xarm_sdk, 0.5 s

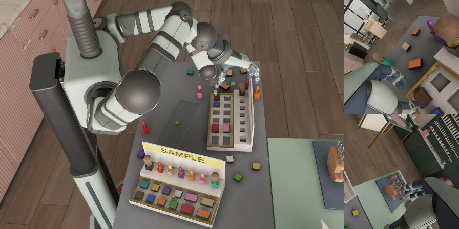R 462 -190 449, 0 0 -100, 100 0 0, 81, tips 13 -10 103, 18 89 104, 3 90 105, -11 90 102. L 493 180 68, 2 0 -100, -28 -96 0, 34, tips 12 -17 104, 19 -63 105, 5 -63 105, -8 -35 50. Base. Camera 217 -915 1120, 4 69 -72, 98 -17 -10
right.set_servo_cartesian([461.9, -189.5, 449.0, -179.9, -0.1, 90.0])
right.set_gripper_position(850)
right.move_thumb(12.5, -10.3, 103.3)
right.move_index(17.8, 89.0, 104.3)
right.move_middle(3.3, 89.6, 105.3)
right.move_ring(-10.6, 89.9, 102.2)
left.set_servo_cartesian([493.0, 180.0, 68.2, -179.8, -1.1, -16.2])
left.set_gripper_position(355)
left.move_thumb(11.9, -16.6, 104.4)
left.move_index(19.5, -63.0, 105.1)
left.move_middle(5.0, -62.6, 105.2)
left.move_ring(-8.2, -34.8, 50.0)
base.move(0.0, 0.0, 0.0)

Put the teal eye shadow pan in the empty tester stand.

right.set_servo_cartesian([461.9, -188.4, 449.1, -180.0, 0.0, 90.0])
left.set_servo_cartesian([463.1, 270.2, 106.8, -179.8, -0.7, -21.3])
left.set_gripper_position(350)
left.move_thumb(13.0, -16.6, 104.4)
left.move_index(19.7, -63.1, 105.4)
left.move_middle(5.0, -62.5, 104.8)
left.move_ring(-8.2, -33.8, 55.0)
base.move(-0.2, 0.0, 0.0)
